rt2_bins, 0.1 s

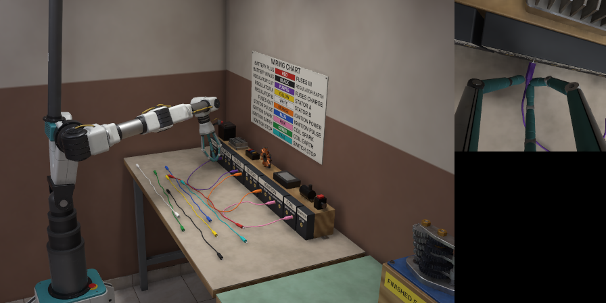R 783 63 52, 21 -12 -97, -38 -93 3, 8, tips 0 -18 200, 6 3 200, -5 3 200. Base. Camera -322 -2151 997, 44 83 -34, 88 -47 0

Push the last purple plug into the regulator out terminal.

0 128 128 128 128 128 128 250 128 129 128 128 128 128 128 128 128 128 128 128
